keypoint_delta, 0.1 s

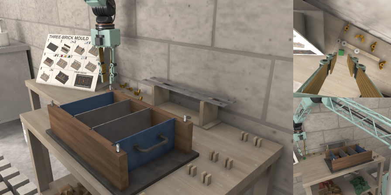R -198 364 1253, 0 100 -2, 85 -1 -52, 40. Base. Camera 448, -1 35 94, 100 2 0

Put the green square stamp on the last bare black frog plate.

R498515502501499504502500506 B500500500
